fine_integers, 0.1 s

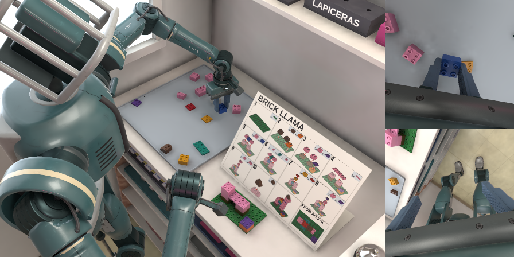R 298 -77 214, -7 26 -96, -5 -96 -26, 110. L 409 493 76, 1 1 -100, -89 -46 -1, 30. Base. Camera 347 -661 1120, -3 70 -71, 100 3 -1
29805,-7721,21448,-28745,565,1058,11000,40871,49316,7601,-26728,16250,-65,3012,0,0,0

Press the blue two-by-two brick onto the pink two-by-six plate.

29820,-7717,21445,-28745,565,1055,11000,39854,44090,8801,-27180,15723,-21,20,-16,-15,0
